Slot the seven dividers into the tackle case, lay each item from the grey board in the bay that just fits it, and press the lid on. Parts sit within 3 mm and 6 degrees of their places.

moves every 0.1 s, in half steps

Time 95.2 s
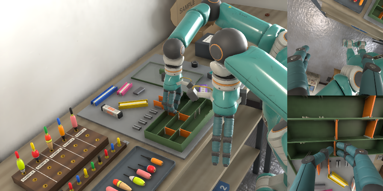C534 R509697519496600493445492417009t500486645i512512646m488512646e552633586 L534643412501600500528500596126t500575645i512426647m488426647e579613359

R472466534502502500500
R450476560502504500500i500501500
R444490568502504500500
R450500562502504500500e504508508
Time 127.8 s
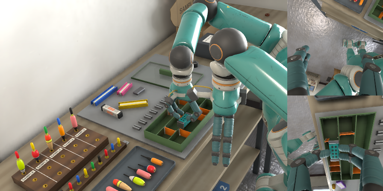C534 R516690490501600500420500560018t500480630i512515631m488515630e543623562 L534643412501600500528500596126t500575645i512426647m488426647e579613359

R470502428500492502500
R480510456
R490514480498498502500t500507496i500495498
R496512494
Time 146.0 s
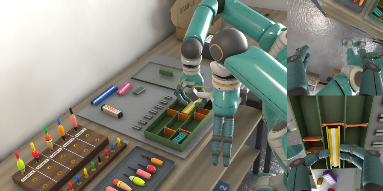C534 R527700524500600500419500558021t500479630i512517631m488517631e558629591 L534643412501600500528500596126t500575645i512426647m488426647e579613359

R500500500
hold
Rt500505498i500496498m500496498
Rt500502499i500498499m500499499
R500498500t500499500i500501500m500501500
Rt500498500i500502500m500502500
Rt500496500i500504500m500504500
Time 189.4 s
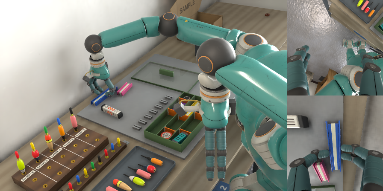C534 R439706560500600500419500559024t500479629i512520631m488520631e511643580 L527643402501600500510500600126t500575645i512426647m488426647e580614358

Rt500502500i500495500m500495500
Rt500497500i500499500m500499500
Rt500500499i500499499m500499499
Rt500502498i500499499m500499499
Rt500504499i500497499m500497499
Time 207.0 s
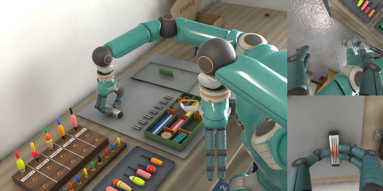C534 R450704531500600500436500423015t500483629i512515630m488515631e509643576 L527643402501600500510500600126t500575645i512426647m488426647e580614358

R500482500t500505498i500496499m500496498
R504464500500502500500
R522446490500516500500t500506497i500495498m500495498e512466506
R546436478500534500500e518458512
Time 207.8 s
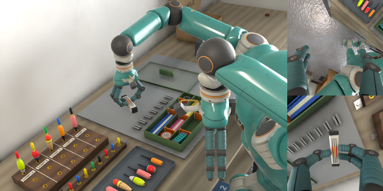C534 R472691521499600500408499460015t500483630i512515631m488515631e516633582 L527643402501600500510500600126t500575645i512426647m488426647e580614358

R610500453498564498500e516472506
R610498451498564498500e512468498
R610498453498562498500e508470490
R610500453498562498500e504468482
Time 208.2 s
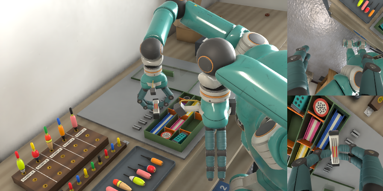C534 R497691511499600500400499506015t500483630i512515631m488515631e519626582 L527643402501600500510500600126t500575645i512426647m488426647e580614358

R608500455498562498500e500468474
R600498457498558498500e498466466
R586500462498550498500e498466464
R570502470498540498500
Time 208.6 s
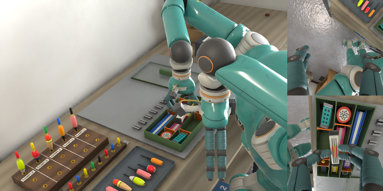C534 R519691502499600500412499547015t500483630i512515631m488515631e519618575 L527643402501600500510500600126t500575645i512426647m488426647e580614359

R544508480498526498500
R520514490500514498500
R506512496500506498500
Rm500494497
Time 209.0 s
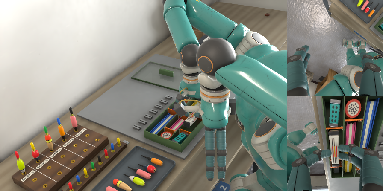C534 R525694500500600500419500558015t500483630i512515631m488515631e517617571 L527643402501600500510500600126t500575645i512426647m488426647e580614358

R500502500
hold
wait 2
R498502502
R498508504
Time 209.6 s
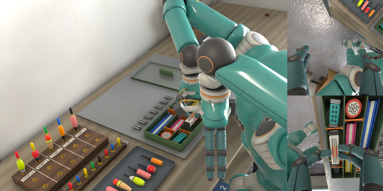C534 R525694500500600500419500558015t500483630i512515631m488515631e517617572 L527643402501600500510500600126t500575645i512426647m488426647e580614358

R500520502
R500530500
R500530500
R500522500
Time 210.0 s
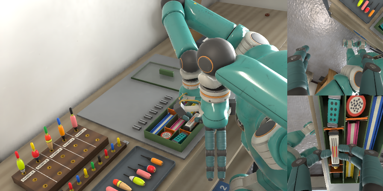C534 R525699500500600500419500558015t500483630i512515631m488515631e515620571 L527643402501600500510500600126t500575645i512426647m488426647e580614358

R500510500
hold
hold
Rt500503499i500497499m500497499
Rt500501500i500499500m500499500
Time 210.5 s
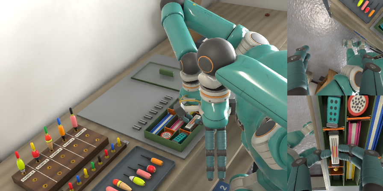C534 R525701500500600500419500558015t500483630i512515631m488515631e515621571 L527643402501600500510500600126t500575645i512426647m488426647e580614358

Rt500498500i500502500m500502500
Rt500497500i500504500m500503500
Rt500495500i500505500m500505500
Rt500495500i500506500m500507500
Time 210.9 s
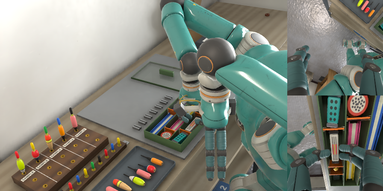C534 R525701500500600500419500558020t500480630i512517631m488517631e515621571 L527643402501600500510500600126t500575645i512426647m488426647e580614358

Rm500505500
hold
hold
hold
R500498500
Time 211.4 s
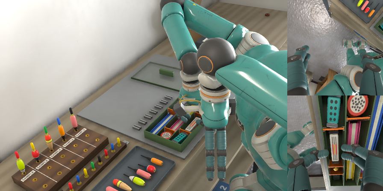C534 R525701500500600500419500558028t500477630i512522631m488522631e515621571 L527643402501600500510500600126t500575645i512426647m488426647e580614358

hold
R500496500
R500494500
R500492500
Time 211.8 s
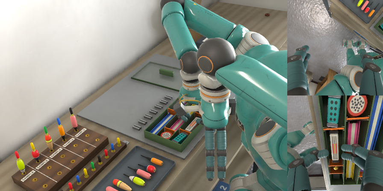C534 R525700500500600500419500558028t500477630i512522631m488522631e515620571 L527643402501600500510500600126t500575645i512426647m488426647e580614358

R500488500
R498480504500498500500t500503499i500499499m500498499
R498470512500490500500t500505498i500497498m500497498
R492472538500476500500t500503499i500499499m500499499
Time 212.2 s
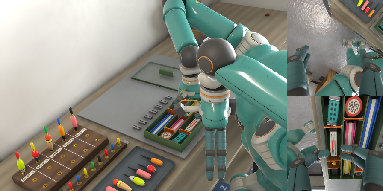C534 R524694502500600500415500553023t500480629i512520630m488520630e517619573 L527643402501600500510500600126t500575645i512426647m488426647e580614358

R484480578500458500500t500503499i500498499m500498499e548514586
R479492608500446500500t500504498i500497499m500497499e567530610
R477498620502442502500t500504498i500496499m500496499e583536614
R475500622502438502500t500504499
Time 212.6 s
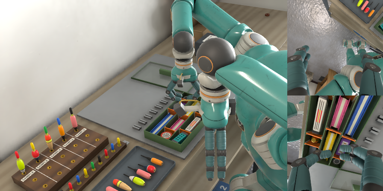C534 R520693525500600499401500516017t500483627i512517629m488517629e531624596 L527643402501600500510500600126t500575645i512426647m488426647e580614358

R475500622502438500500t500497502i500501501m500501501
R475500622504438500500i500502502
R475500624504438500500
R475500624502438500500m500501501
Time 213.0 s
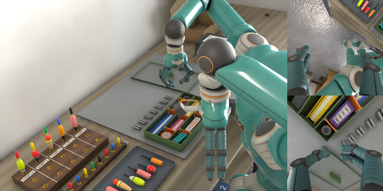C534 R514693552500600499405500470021t500480629i512519631m488518630e554633613 L527643402501600500510499600126t500575645i512426647m488426647e580614358

R475500622502438500500
R477500620502438500500
R477500618502438500500
R479500608504444500500
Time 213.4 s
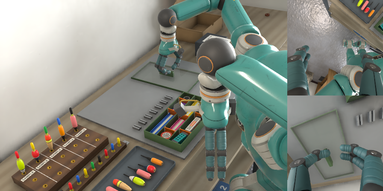C534 R509693578501600499428500431022t500480629i512519631m488519631e571637618 L527643402501600500510500600126t500575645i512426647m488426647e580614358

R481502588504452500500
R486508562502464500500
R494516532500480500500
R498516512502492502500
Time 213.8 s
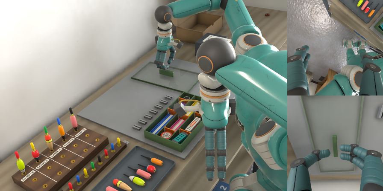C534 R507695590500600499444500417022t500480629i512519631m488519631e575638619 L527643402501600500510500600126t500575645i512426647m488426647e580614358

R498510502502496502500
R500506498
hold
hold
hold
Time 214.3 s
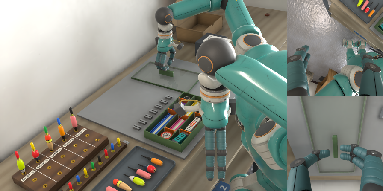C534 R507696590500600500446500416022t500480629i512519631m488519631e576638619 L527643402501600500510500600126t500575645i512426647m488426647e580614359

R496514500500502500500
R494530500
R498534500
R500532500
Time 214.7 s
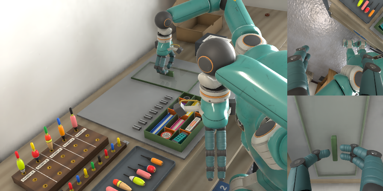C534 R506701590500600500445500417022t500480629i512519631m488519631e575638619 L527643402501600500510500600126t500575645i512426647m488426647e580614359

R500526500
R500520500
R500512500
Rt500505500i500496500m500496500
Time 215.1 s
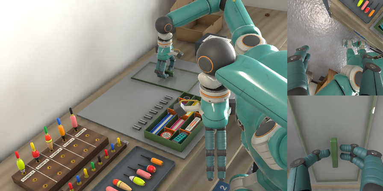C534 R506706590500600500445500417022t500480629i512519631m488519631e574638619 L527643402501600500510500600126t500575645i512426647m488426647e580614358

R500502500i500495500m500495500
R500502500t500505500i500495500m500495500
R500502500t500503500i500495500m500495500
Rt500498500i500495500m500495500
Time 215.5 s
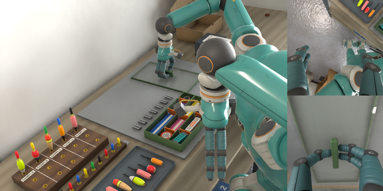C534 R506706590500600500445500417011t500485629i512513631m488513631e574638619 L527643402501600500510500600126t500575645i512426647m488426647e580614359

Rt500500499i500498499m500498499
Rt500506495i500494496m500495496
R500498500t500513492i500491494m500491494
R500482500t500514492i500490494m500490494
R500460498500498500500t500514492i500489494m500489494
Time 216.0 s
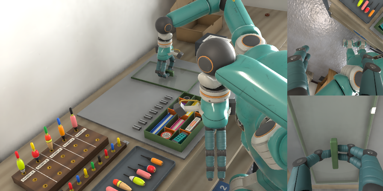C534 R506705590500600500445500417009t500486628i512512630m488512629e575638619 L527643402501600500510500600126t500575645i512426647m488426647e580614359

R502444486500488500500i500488494
R504440468500478500500m500488494
R506460446500468500500
R508486430500462498500
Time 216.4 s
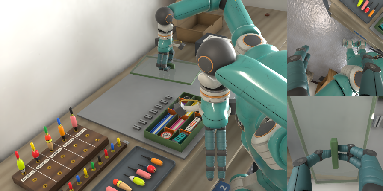C534 R507694583499600500458500409009t500486628i512512630m488512630e573637618 L527643402501600500510500600126t500575645i512426647m488426647e580614359

R508498424500460498500
R508500424500460500500
R510500424500460500500
R510498424500460500500
